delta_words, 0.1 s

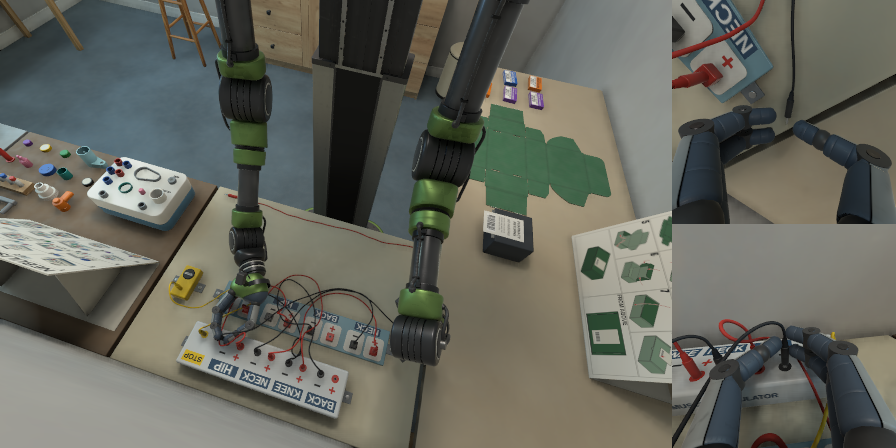R -205 731 149, -36 6 -93, -93 -3 36, 5, tips 0 -11 146, 12 10 147, -12 12 147. L 228 766 146, 0 100 -1, 82 0 58, 17, tips 0 18 129, 12 -16 131, -12 -16 131. Base. Camera 810, 5 85 52, 100 -6 0

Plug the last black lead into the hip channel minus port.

R right 0 close 3t500499500i500495500m500500499 L right 0 open 1t500501500i500499500m500499500 B500500500
